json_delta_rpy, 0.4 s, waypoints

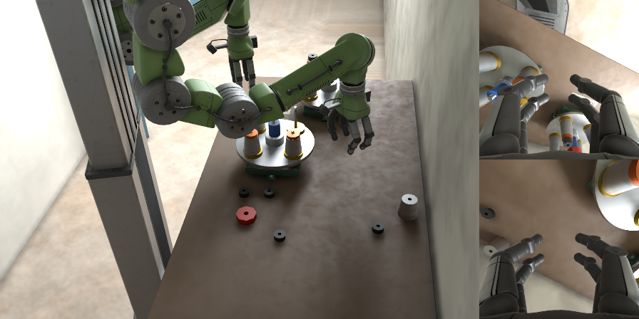R 481 -68 129, -1 1 -100, -40 92 1, 50, tips 19 -33 146, 18 33 146, -18 33 146, -18 -33 146. L 233 195 178, 0 0 -100, -14 99 0, 33, tips 19 24 146, 18 -25 146, -18 -25 147, -18 24 146. Base. Camera 200 -1133 960, 0 78 -63, 99 -7 -8

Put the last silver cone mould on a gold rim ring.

{"right": {"position": {"x": 96.3, "y": -134.9, "z": -40.4}, "rotation": {"roll": -0.5, "pitch": -0.5, "yaw": -17.6}, "thumb": {"thumb_x": 0.0, "thumb_y": -0.2, "thumb_z": 0.0}, "index": {"index_x": 0.0, "index_y": -0.5, "index_z": 0.0}, "middle": {"middle_x": 0.0, "middle_y": -0.6, "middle_z": 0.0}, "ring": {"ring_x": 0.0, "ring_y": -0.3, "ring_z": 0.0}}, "left": {"position": {"x": 0.5, "y": -0.3, "z": -0.2}, "thumb": {"thumb_x": 0.0, "thumb_y": -0.4, "thumb_z": -0.1}, "index": {"index_x": 0.0, "index_y": -0.1, "index_z": -0.1}, "middle": {"middle_x": 0.0, "middle_y": 0.1, "middle_z": 0.1}, "ring": {"ring_x": 0.0, "ring_y": 0.5, "ring_z": 0.0}}}
